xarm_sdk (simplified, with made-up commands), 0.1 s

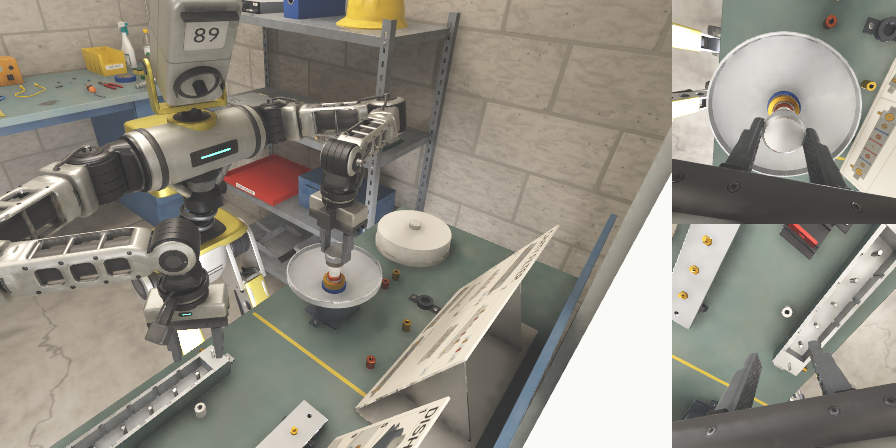R 388 -256 133, 0 0 -100, -65 -76 0, 54. L 403 67 167, 0 0 -100, 100 2 0, 45. Base. Camera 824 -459 668, -53 65 -54, 76 65 4
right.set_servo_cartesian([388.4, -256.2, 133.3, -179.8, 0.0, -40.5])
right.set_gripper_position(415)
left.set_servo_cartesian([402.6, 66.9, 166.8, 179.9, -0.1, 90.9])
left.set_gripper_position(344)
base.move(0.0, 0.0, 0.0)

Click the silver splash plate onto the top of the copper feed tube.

left.set_servo_cartesian([402.6, 66.9, 155.8, 179.9, -0.1, 90.9])
left.set_gripper_position(268)
